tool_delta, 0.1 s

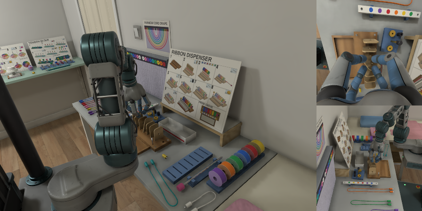R -141 489 884, 9 99 13, 99 -7 -13, 26, tips 0 -22 157, 22 0 157, 0 22 157, -22 0 157. Base. Camera 605, -4 46 89, 100 9 0

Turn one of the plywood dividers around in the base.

R519483506500500501501t500500500i500500500m500499500r500500500 B500500500
